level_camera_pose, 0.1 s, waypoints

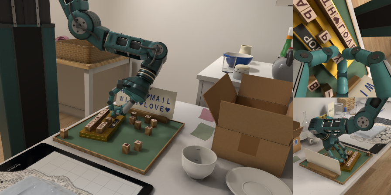R -87 342 781, -63 76 15, -16 -32 93, 10, tips 0 -16 152, 7 4 149, -14 8 152. Base. Camera 399, 3 35 94, 100 -8 0
R478585445437576515484468593010t500500500i500500500m500500500 B500500500

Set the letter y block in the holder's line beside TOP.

R477587445453587511478476595000t500506498m508496496
